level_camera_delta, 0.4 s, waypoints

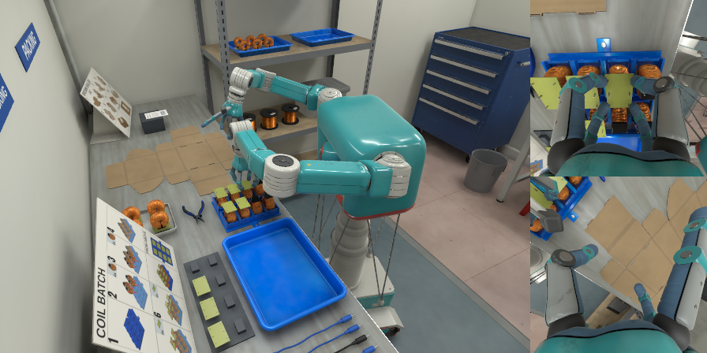R -168 596 1139, -34 93 -15, -41 0 91, 75, tips 0 -44 123, 96 0 108, 0 44 123, -96 0 108. L -89 722 970, 1 100 -1, 37 1 93, 46, tips 0 30 123, 29 0 123, 0 -29 122, -32 0 123. Base. Camera 1604, -1 58 81, 100 2 0

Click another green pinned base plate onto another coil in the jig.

R500500501500499499501t500500500i500500500m500500500r500500499 L500501501501500500509t500504500i504500500m500495501r498500500 B500500500
